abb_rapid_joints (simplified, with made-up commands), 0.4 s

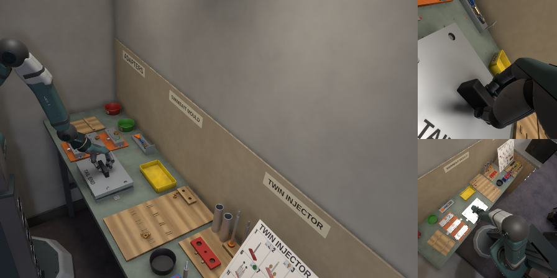R joints 100 33 131 -26 -25, -21 -470 65, -27 -8 -96, 18 -98 3, 11, tips 14 34 124, 20 60 125, 3 61 124. Torso joints 628. Base. Camera -1217 -342 1069, 73 -39 -57, -39 -91 12
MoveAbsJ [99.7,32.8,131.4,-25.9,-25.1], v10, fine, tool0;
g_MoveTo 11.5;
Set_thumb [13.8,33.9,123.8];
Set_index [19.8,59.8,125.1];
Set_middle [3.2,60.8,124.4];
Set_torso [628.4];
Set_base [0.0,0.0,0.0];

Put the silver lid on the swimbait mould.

MoveAbsJ [99.8,32.4,131.5,-25.4,-25.0], v10, fine, tool0;
g_MoveTo 0.0;
Set_thumb [21.0,75.7,99.8];
Set_index [19.4,31.8,110.8];
Set_middle [4.4,46.9,117.4];
